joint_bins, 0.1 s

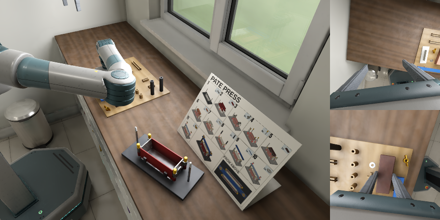R joints 76 61 -87 126 -101 87 -8, 476 -309 35, 0 0 -100, -95 30 0, 53. L joints 109 37 -94 81 104 -99 45, 676 257 292, 0 0 -100, 0 -100 0, 128. Torso joints 660. Base. Camera -72 -1119 795, 56 48 -68, 65 -76 0

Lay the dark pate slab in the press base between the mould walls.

131 129 130 129 132 131 128 102 128 128 128 128 128 128 128 255 128 128 128 128
